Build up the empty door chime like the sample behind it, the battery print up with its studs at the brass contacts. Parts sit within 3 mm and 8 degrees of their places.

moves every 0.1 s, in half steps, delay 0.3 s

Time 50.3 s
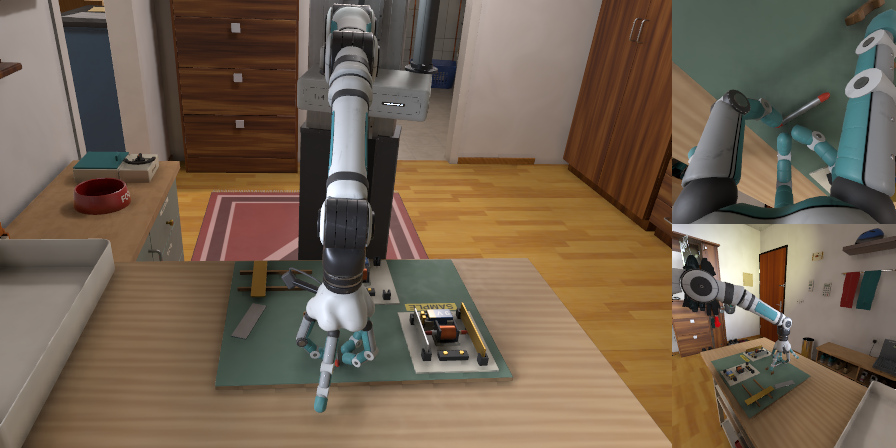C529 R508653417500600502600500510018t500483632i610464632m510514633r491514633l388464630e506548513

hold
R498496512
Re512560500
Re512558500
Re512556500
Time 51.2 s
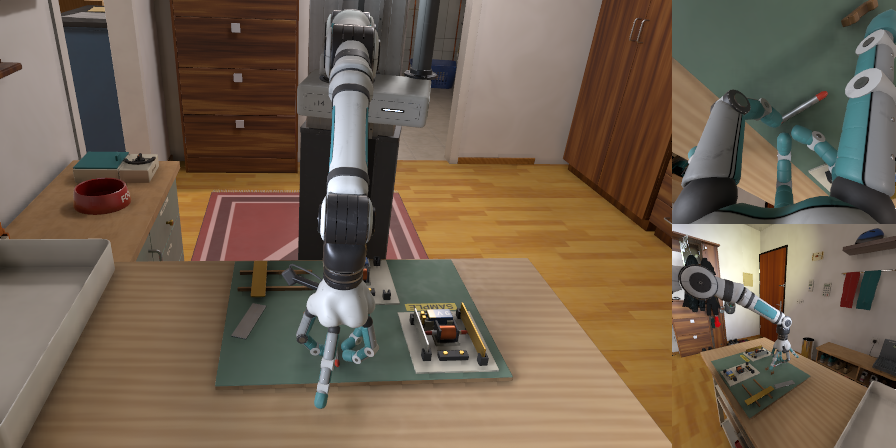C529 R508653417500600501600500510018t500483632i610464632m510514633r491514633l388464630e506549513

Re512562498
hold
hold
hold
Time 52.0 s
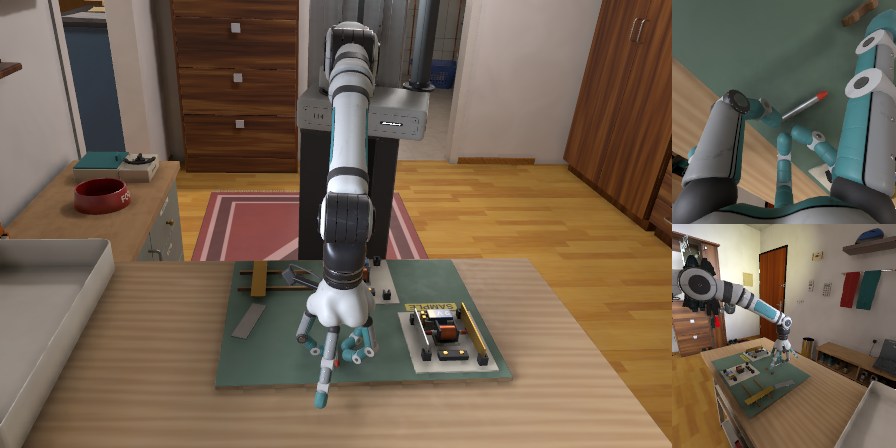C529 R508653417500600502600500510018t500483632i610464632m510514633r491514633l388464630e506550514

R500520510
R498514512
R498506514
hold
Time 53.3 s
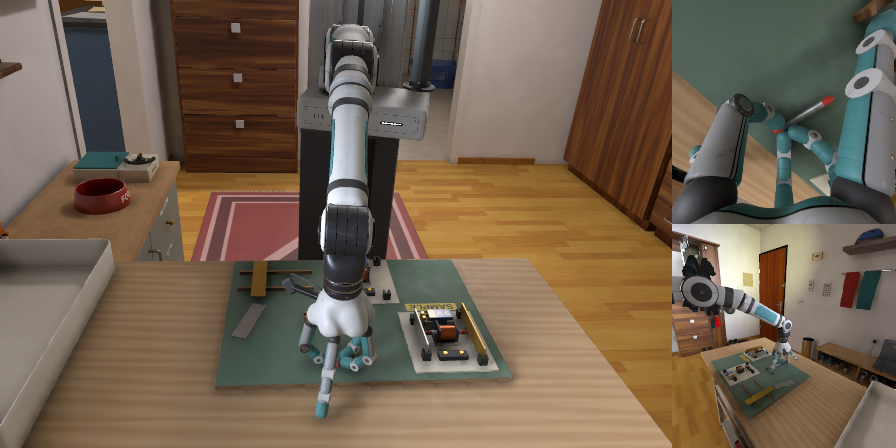C529 R508657416500600503599500510008t500488633i610464632m507510633r493510633l389464631e506555513

Rt500503496i499500501m497497496r502497496l503501503
Ri497501503m497497497r503496497l505502505
Rt500503498i496501503m497497498r503497498l505502504
Ri496501503l504501503
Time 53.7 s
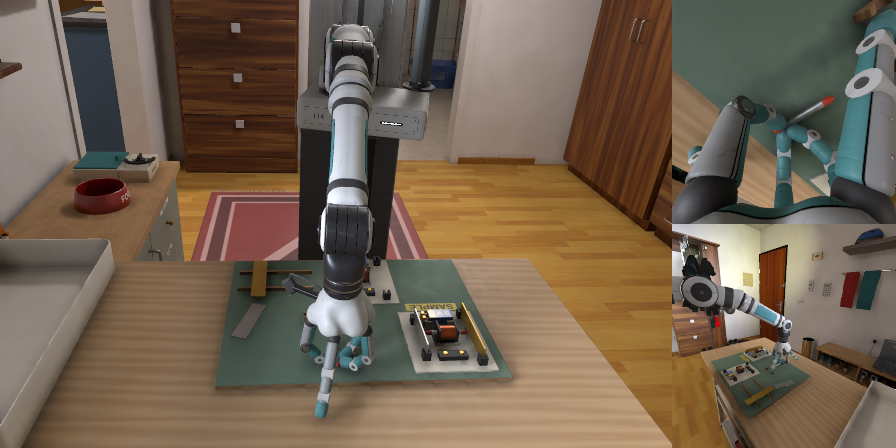C529 R508657416500600503599500510006t500490632i609464633m507509633r493509633l390464632e506555513

Ri497501502l504501503
R498496512i496502503l505501503
R498478511498498500500i495502503
R500454512498492500500i495502503l504501503
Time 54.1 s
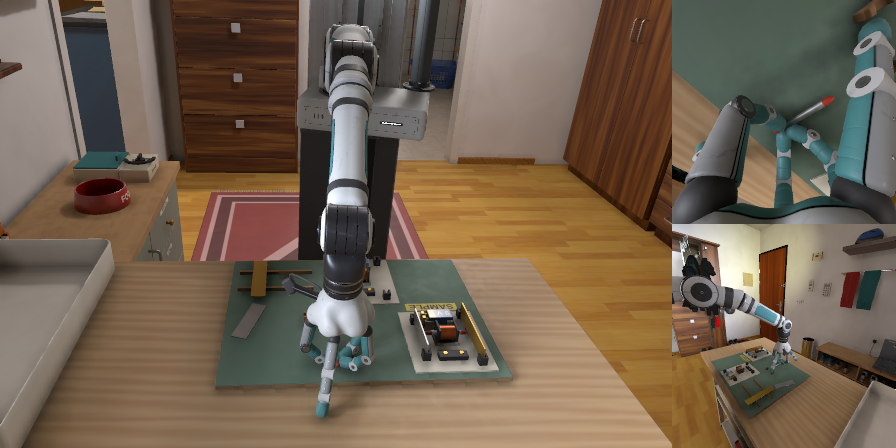C529 R508657416500600503599500510005t500490632i604466636m507509633r494509633l396466636e506555513

R506438521498474502500i495501503m497497497r503497497l504502503
R514438534498456502500i496501503
R522448545499452504500l501501500
R525460555499454504500
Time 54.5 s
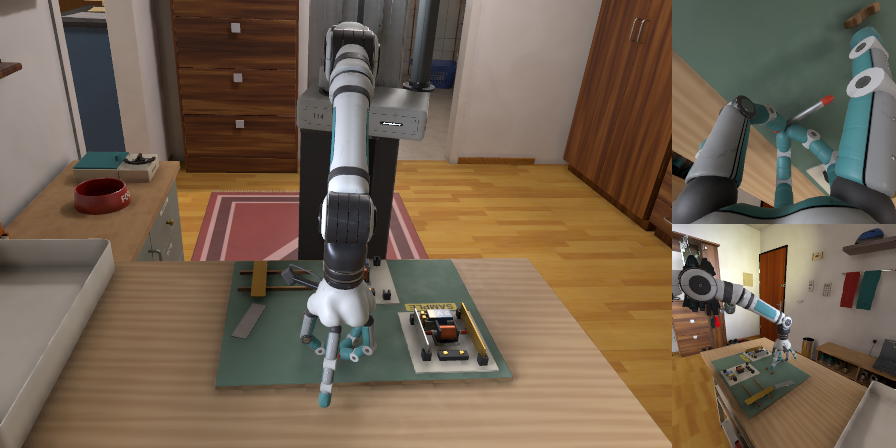C529 R509649418498600502598501519005t500490632i599468640m507509634r494509633l401467640e507546515

R531470564501456504500l501500500
R534478571500458502500i501500499l502500501
R540486581500456502500
R543490588501454504500
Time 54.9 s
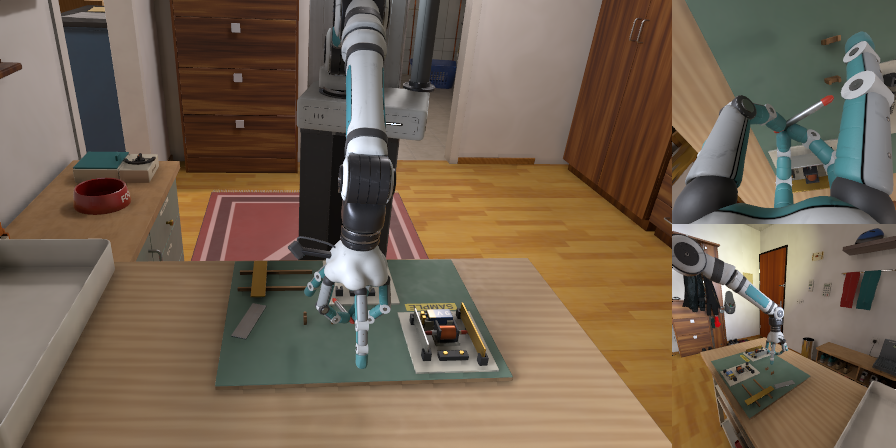C529 R514640428495600500586504552005t500490632i596469642m507509634r494509633l402469641e510526521

R546496594501452504500i499500500
R549504597500452502500
R549512601500450502500
R549520599502448502500
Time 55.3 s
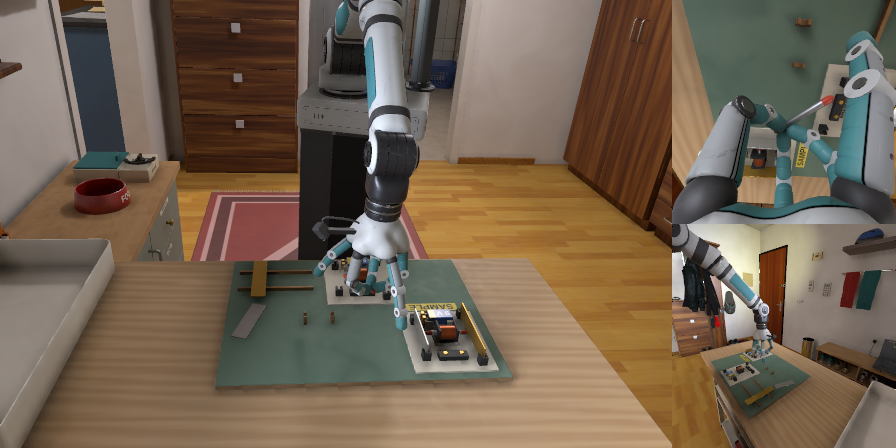C529 R523638444493600498566506574005t500490632i597468641m507509634r494509633l404469642e514513528

R546530596502446502500
R543538590502444502500
R537548577502442502500
R528552560500446502500
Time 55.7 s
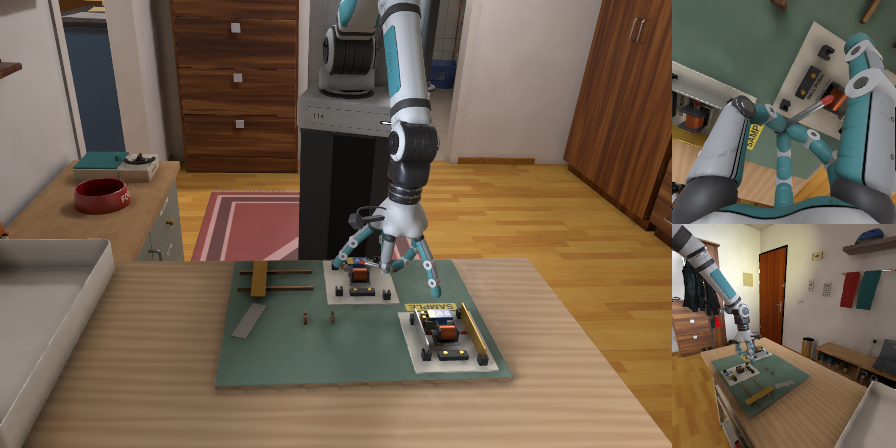C529 R535642467493600495528507596005t500490632i595469642m507509634r494509633l404469642e521501539

R514548536500466502500
R505536515500484500500
R499520504
R498506502
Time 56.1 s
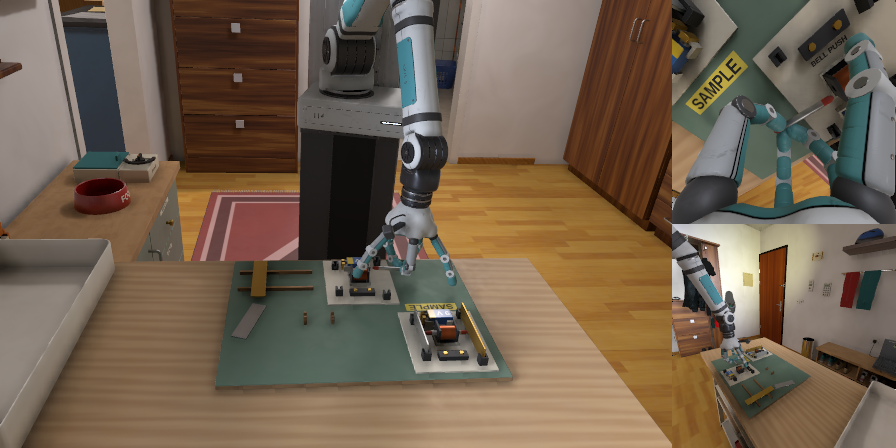C529 R541652480493599493492507599005t500490632i595469642m507509634r494509633l404469642e526502540

hold
hold
hold
hold
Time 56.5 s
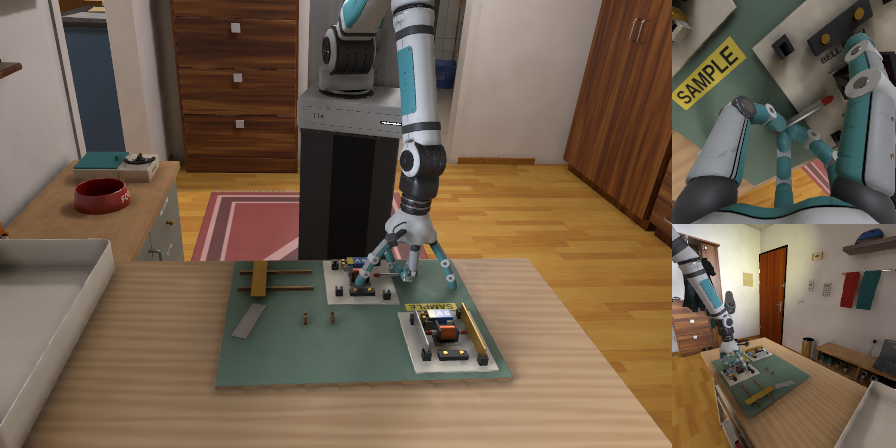C529 R542654480494600493489507599005t500490632i595469642m507509634r494509633l404468641e526504538

hold
R494500501498500500500
R492498501496500501500
R490498502496500501500
R490496500496498499500
R488498500496498501500
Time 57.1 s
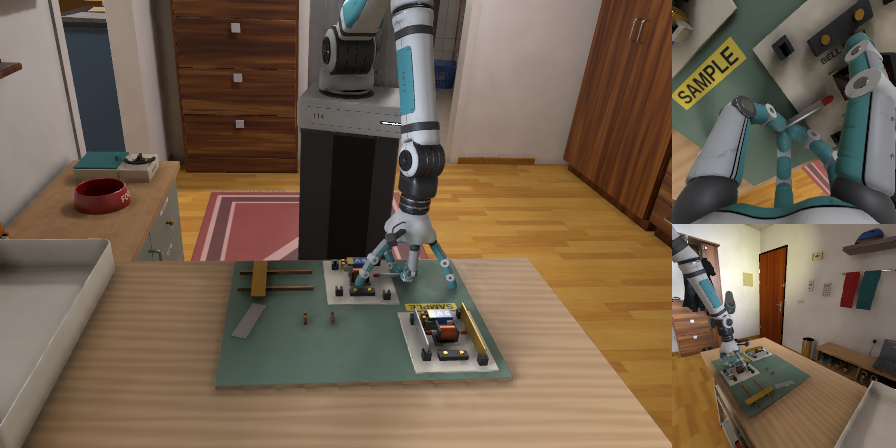C529 R541654480495599491489508599005t500490632i595469642m507509634r494509633l404468641e526503539

R486498500498500500500
R484500501
R482500501
R482500501
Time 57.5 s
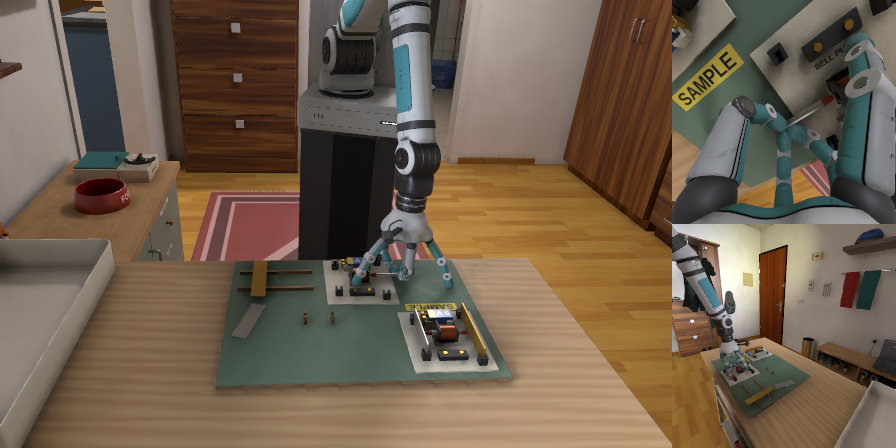C529 R539654479495599489488511599005t500490632i595469642m507509634r494509633l404468642e525502539

R480500501
R478500502
R478500500
R478500500
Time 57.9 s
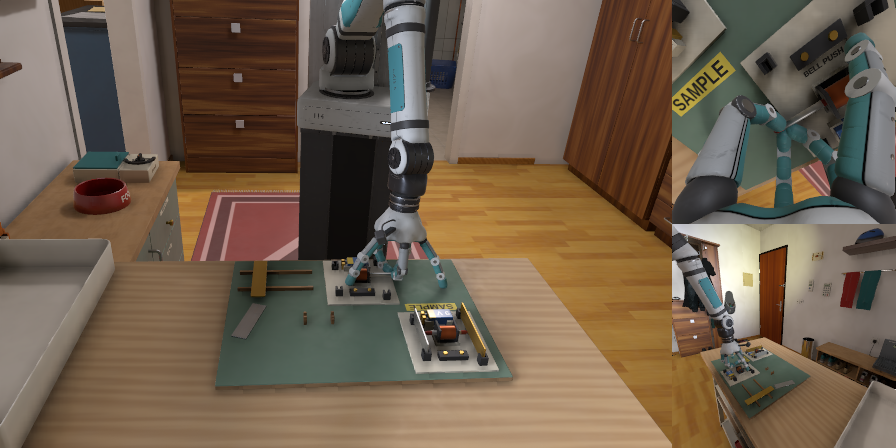C529 R535654479495599489488511599005t500490632i595469642m507509633r494509633l404468642e523502539

R480502501
R480500501
R480500501
R486500502
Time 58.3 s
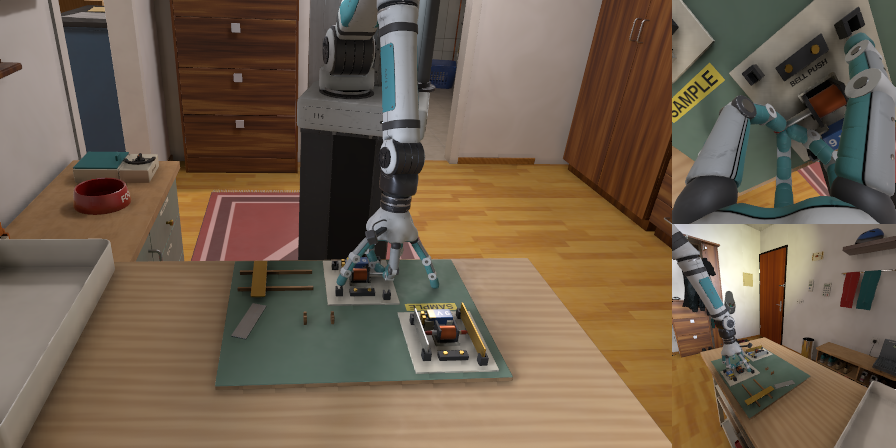C529 R531654479495599489488511599005t500490632i595469642m507509633r494509633l404468642e520502539

hold
hold
hold
hold
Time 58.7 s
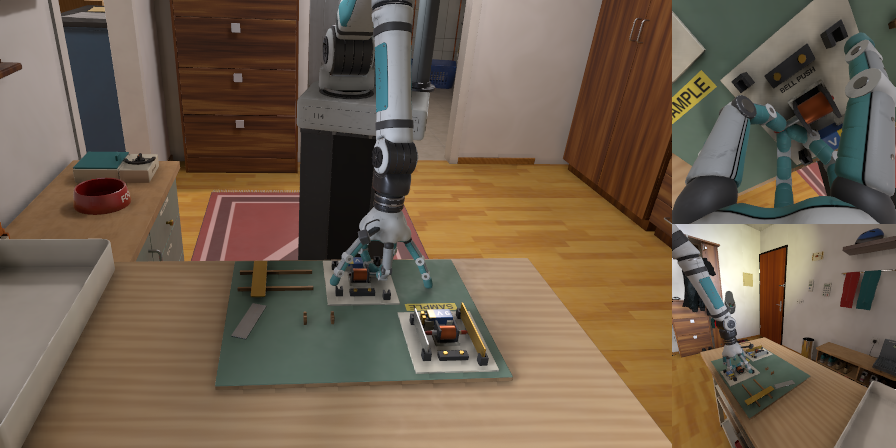C529 R529654478495599489488511599005t500490632i595469642m507509633r494509633l404468642e519502538

R496502501
hold
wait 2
Rt500501500m499498499r501498499
Rt500500499m500499500r500499500
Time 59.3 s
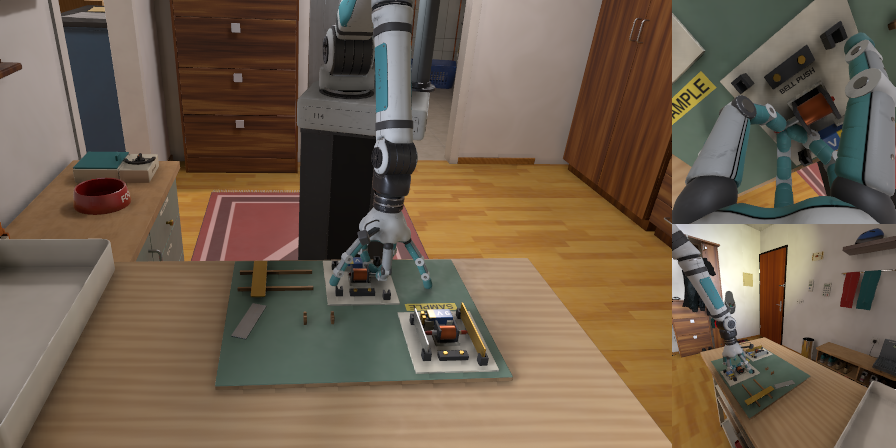C529 R529654478495599489488511599005t500490632i595469642m507509633r494509633l404468642e519502538

Rt500499500m500501500r500501500
Rm501501500r499501500
Rt500499500r499502500
Rt500498500m501502500
Rt500496500m502503500r498503500
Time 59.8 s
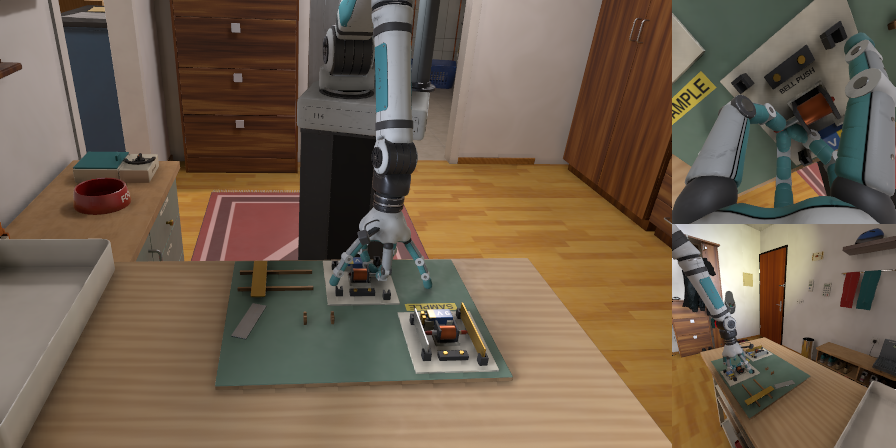C529 R529654478495599489488511599007t500489632i595469642m507509634r493509633l404468642e519502538

hold
Ri506498496m501502499l494498496
hold
hold
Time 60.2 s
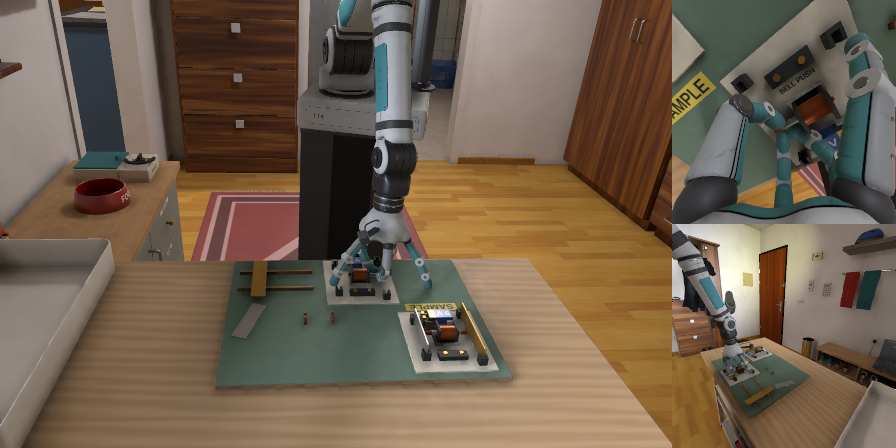C529 R529654478495599489488511599012t500486632i595469642m509511633r491511633l404468642e519502538

Rm501502501
hold
Ri501500500
hold
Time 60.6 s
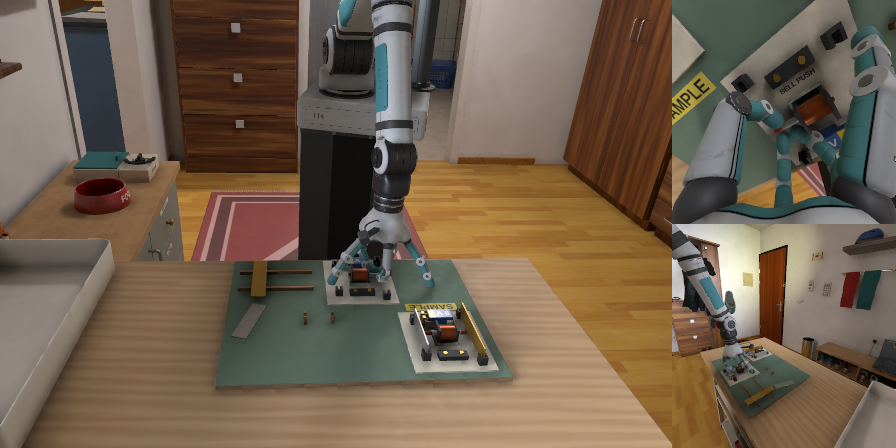C529 R529654478495599489488511599015t500485632i601467638m509512632r491513633l399467638e519502538

R509502503504504499500
R529502505512510498500m501502501
R534504511518516497500
R522508521520520497500i501500499m500502501l498500499
R506508521518518497500i506498496m499500500r501500499l494498496
R494504513512512498500i508498494m499499499l495499497
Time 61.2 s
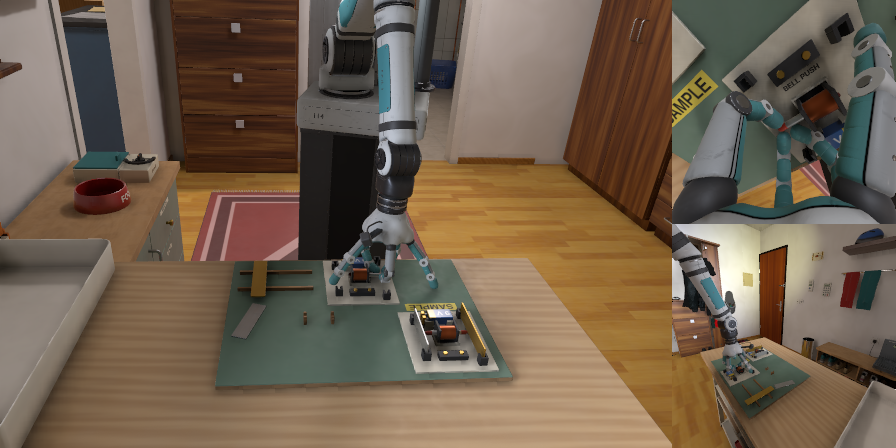C529 R531654478495600493492506599015t500485632i602467638m510512633r491513633l399467638e521503538

R487502506i506498495l495499496
R482500501l496499496
R480500501i501499499m500499500l497499497
R482500499i501500499l498499499
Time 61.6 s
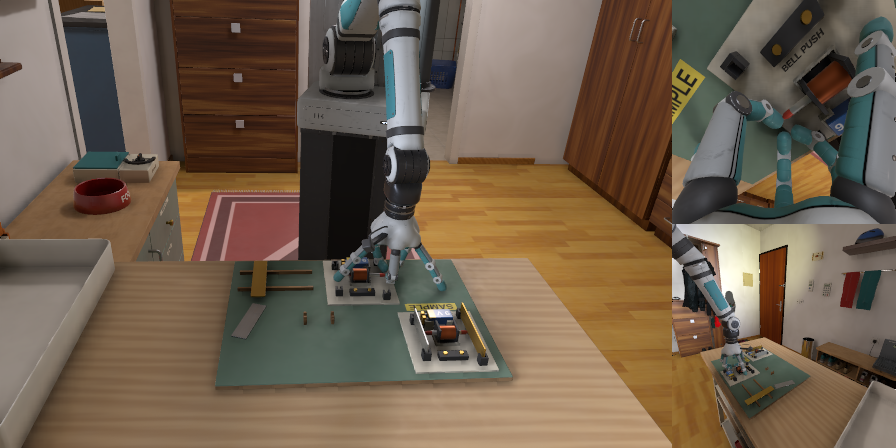C529 R534655482496600506504494600015t500485632i608465634m510513633r491512633l394465635e521506535

R486500498
Ri502500498
Ri501499499
R496500503i501499499
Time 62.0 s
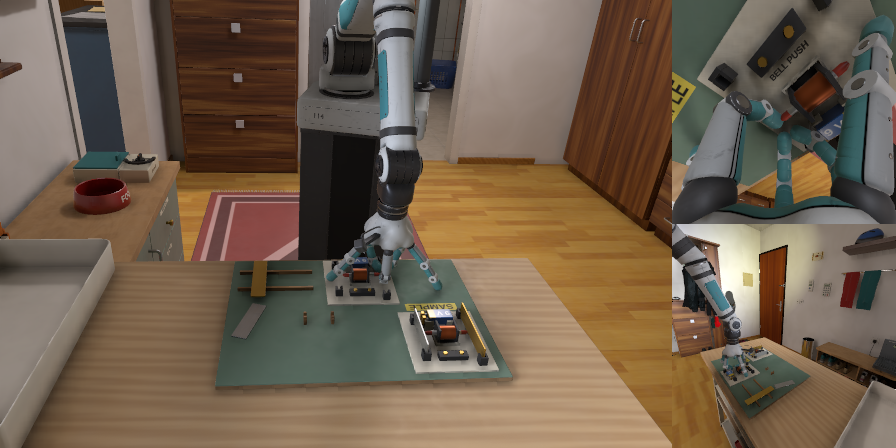C529 R530655482496600506505494600014t500485632i606466635m508513632r491512633l389464631e519506535

Ri502499498
Rm502499501
hold
Rm503499501
hold
R500494502t500497500i505499496m506503500r498503500l499500499
R505480503t500493500m508506500r496505500l498500498
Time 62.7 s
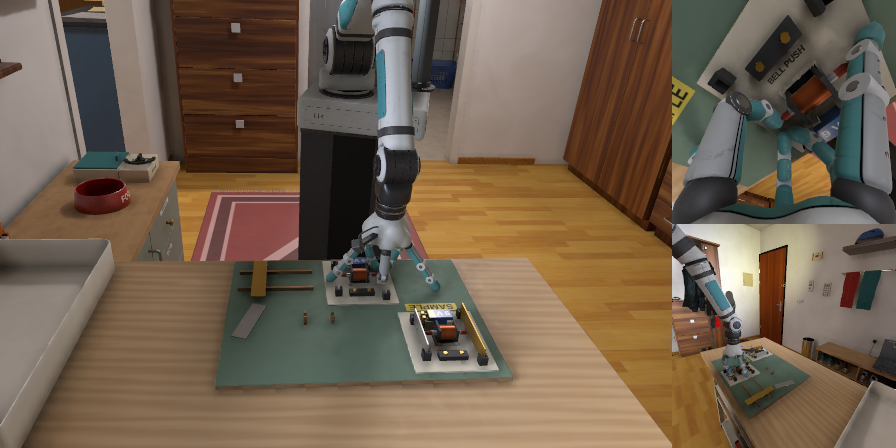C529 R530655482496600506505494600014t500485632i603466638m508512633r491512633l390464632e519506535

R507474503500514500500t500490500m509510500r494508500l498499498
R504476501498542502500t500491500i505498496m505509500r494508500l498499498
R498480500498564502500t500494500m502505500
R493480497496572503500
R487482494496574503500i504499496
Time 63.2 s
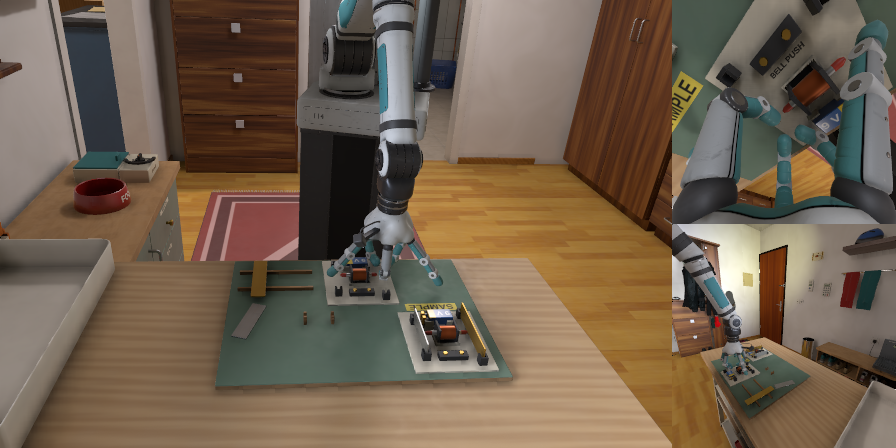C529 R531651482496600507513494599031t500477632i605466637m516519633r487518632l388464630e519503538

R482484491497576505500i504499496
R478484487497576505500
R475486486498576502500i506498494
R471488485498576502500
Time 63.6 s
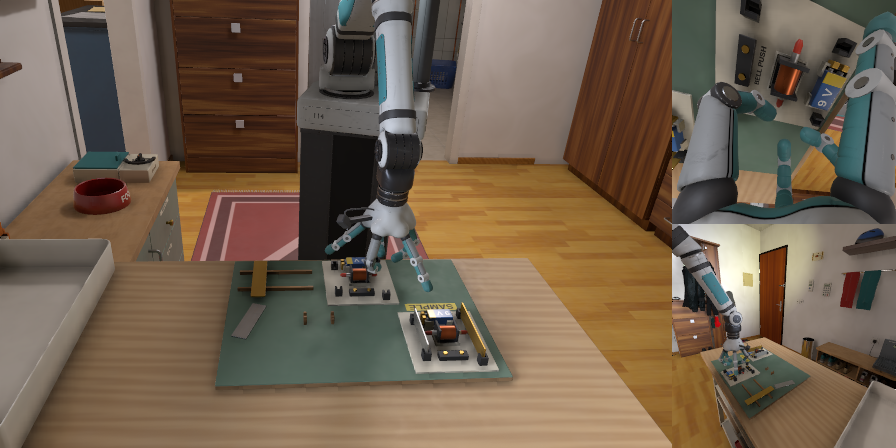C529 R530647481497600506557497582039t500473632i609465633m517522633r484522632l388463629e518501539

R467488483496574503500i504499496
R465490482496574503500i504499496
R462490480498576502500
R458492479499576504500i504498496
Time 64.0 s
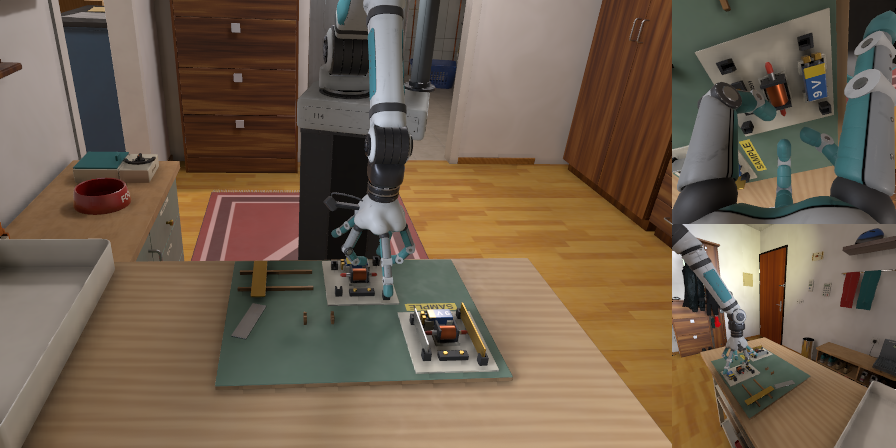C529 R524644476498600506595500532039t500472632i610465632m517522633r484523632l388463629e514500539

R455494475497576505500
R453494475496576503500
R453494473498576502500i503499497
R451496474498576502500
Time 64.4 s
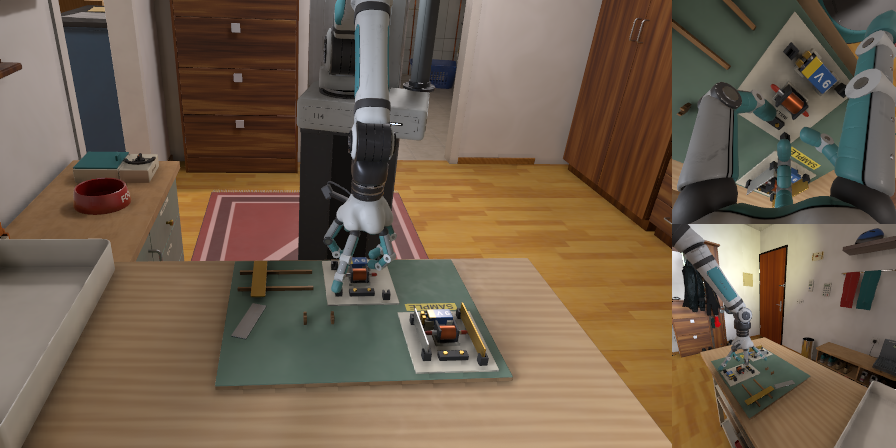C529 R516642471498600505597503476039t500472632i610464632m517522633r484523632l388463629e510501538

R451500474496574503500
R449500474496574503500
R447500472498576502500
R449502472498576502500
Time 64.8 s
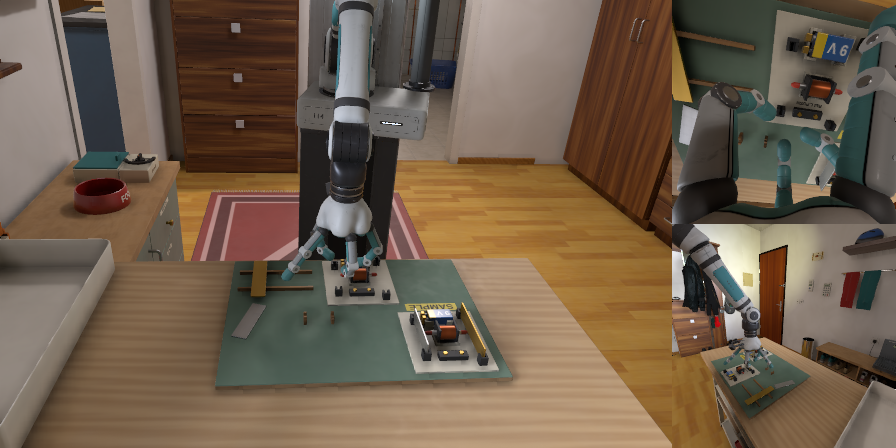C529 R506641465499600504568504427039t500472632i611464631m517522633r484523632l388463629e505503536

R449502472498576502500
R449504474496576501500
R449504474496576501500
R451506474498576502500
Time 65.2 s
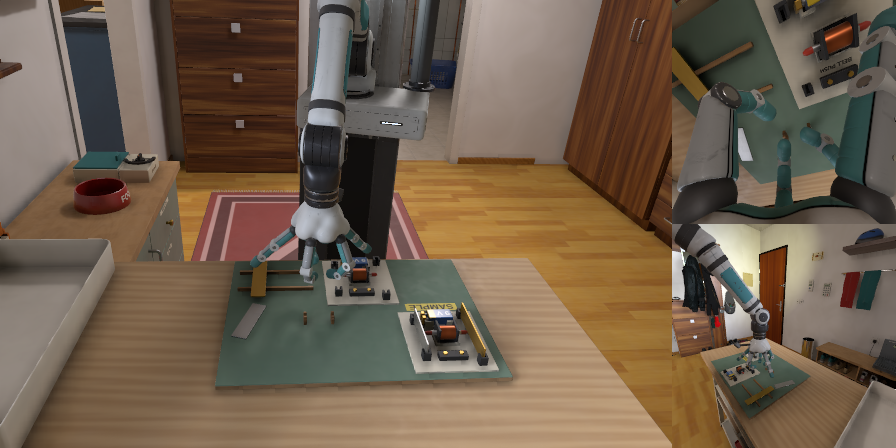C529 R495641458499600503518504402039t500472632i611464631m517522633r484523632l388463629e499507533

R453506475498576502500
R453508475498576500500
R456508477498574500500
R456512479498574500500
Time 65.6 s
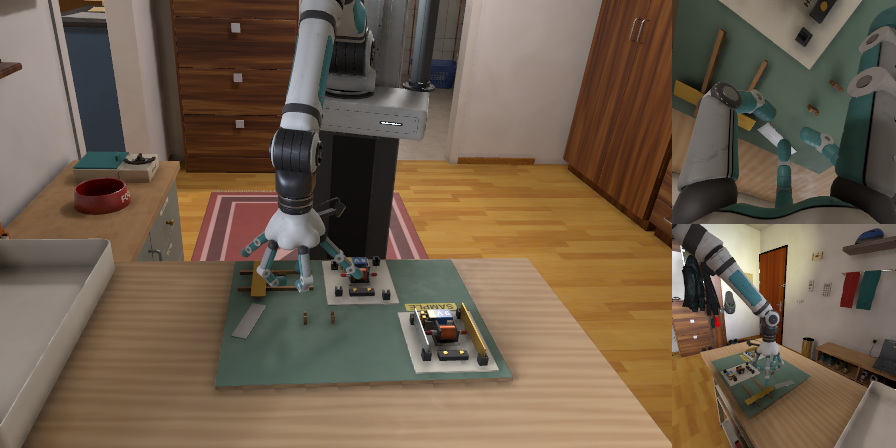C529 R485642452499600502462502408039t500472632i611464631m517522633r484523632l388463629e494512530

R460512480496576503500
R463512482498576502500
R467512483498576500500
R471514486496572501500
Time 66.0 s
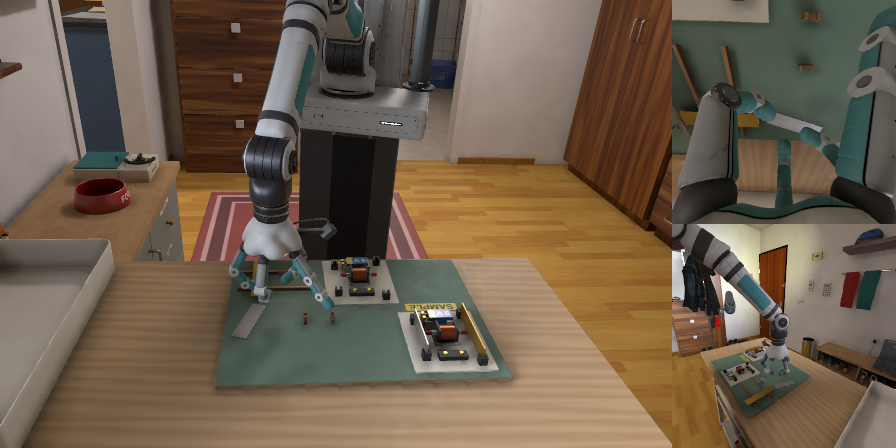C529 R476644446500600502418501443039t500472632i611464631m517522633r484523632l388463629e490518527

R476514490498568500500
R481512493498558500500
R487510496498542500500
R492506499498528500500
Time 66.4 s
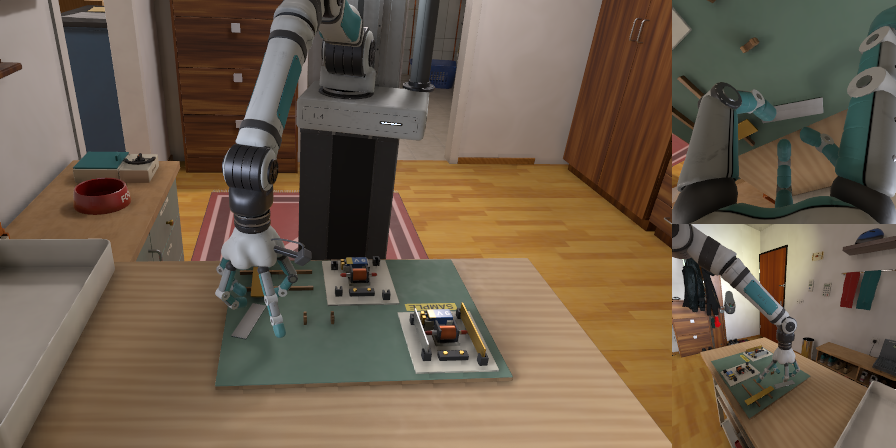C529 R469646442500600500400500495039t500472632i611464631m517522633r484523632l388463629e487523525

R496504501498520500500
R496504503500514500500
R496504503500512498500
R496504503500510498500
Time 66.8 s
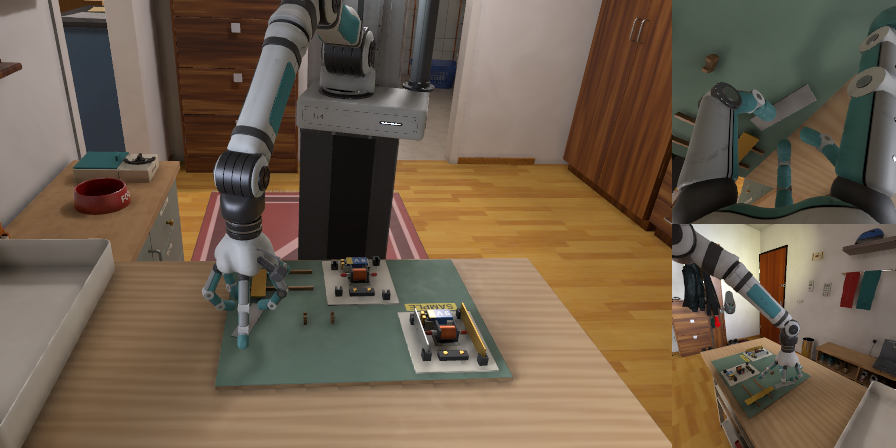C529 R467648441500600500403500524039t500472632i611464631m517522633r484523632l388463629e486525524

R498502502
hold
hold
hold
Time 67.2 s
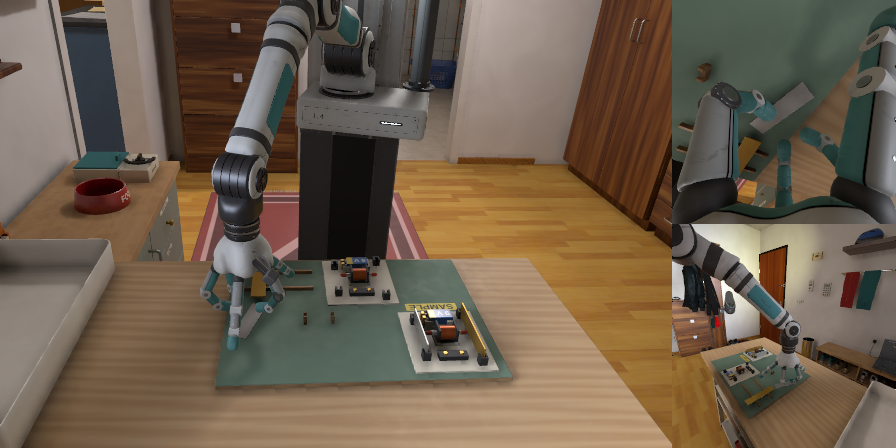C529 R466649441500600500406500533039t500472632i611464631m517522633r484523632l388463629e485526524

hold
R498518502
R500536500500498500500
R500538500
R500526502
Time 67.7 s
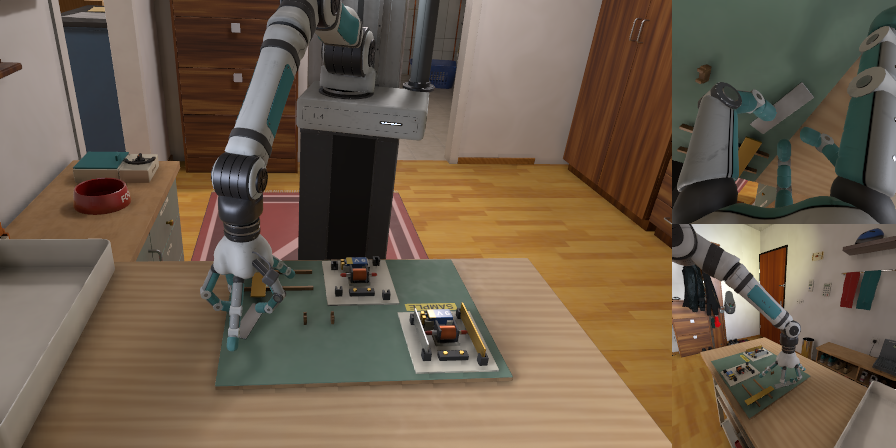C529 R466649440500600500405500533039t500472632i611464631m517522633r484523632l388463629e485526524

R499518504
R499516504
hold
hold
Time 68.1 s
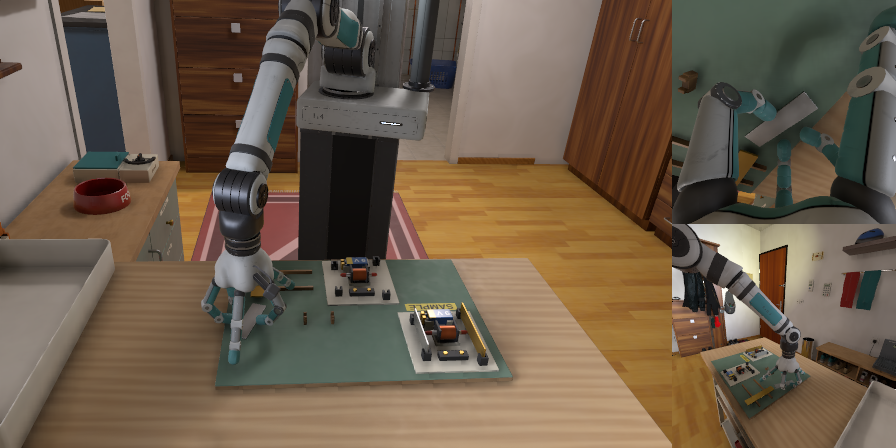C529 R467656440500600500405500532039t500472632i611464631m517522633r484523632l388463629e485531522

R498502502t500502500i502500498m499499500r501499500
Rt500505500m497497500r503496500
hold
Rt500504500m497496500r503496500
Rt500504500m497496500r503496500
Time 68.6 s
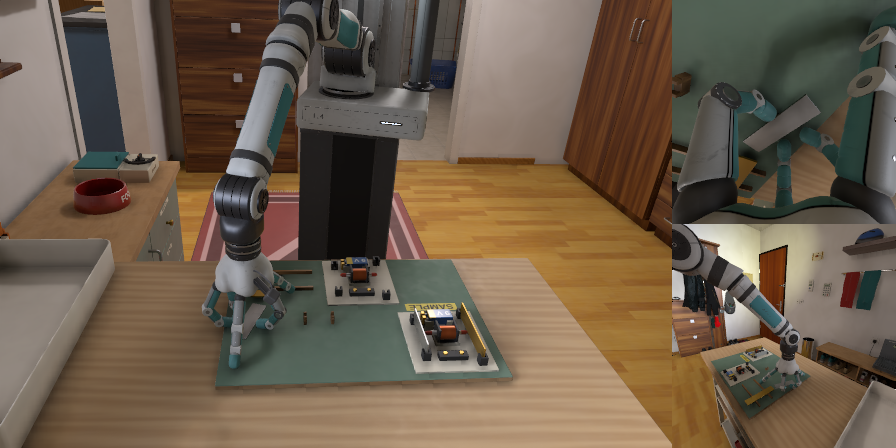C529 R467657440500600500405500532038t500473632i611464631m516522632r484522632l388463629e485532522

Rt500499500m497496500r499500500
Rt500499500m500501500r500499500
Rt500502498i502499498m500499498r501498498l501501501
Rt500503498i499500501m499498498r502497498l506502505
